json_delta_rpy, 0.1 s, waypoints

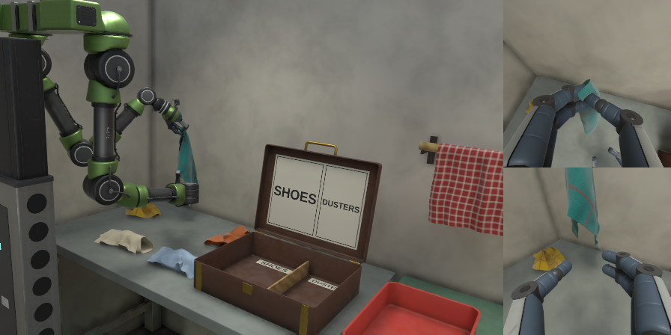R 516 -103 992, 79 57 -24, 58 -81 0, 44, tips 0 -31 146, 12 30 147, -12 30 147. L 631 2 1224, 70 13 -70, 18 -98 0, 0, tips 0 5 143, 12 -8 146, -12 -4 144. Base. Camera -783 -1378 1532, 80 56 -23, 58 -81 5

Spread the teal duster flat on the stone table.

{"right": {"position": {"x": 0.6, "y": 0.4, "z": -1.5}, "thumb": {"thumb_x": 0.0, "thumb_y": -0.1, "thumb_z": 0.0}, "index": {"index_x": 0.0, "index_y": 0.1, "index_z": -0.1}, "middle": {"middle_x": 0.0, "middle_y": 0.1, "middle_z": -0.1}}, "left": {"position": {"x": -5.4, "y": -0.9, "z": 6.1}, "rotation": {"roll": 0.0, "pitch": 0.0, "yaw": 5.9}, "grip": 0.01, "thumb": {"thumb_x": 0.0, "thumb_y": -5.5, "thumb_z": -2.4}, "index": {"index_x": 0.0, "index_y": 7.0, "index_z": -2.8}, "middle": {"middle_x": 0.0, "middle_y": 3.0, "middle_z": -1.3}}, "base": {"forward": 0.3, "left": 0.0, "turn_left": 0.0}}
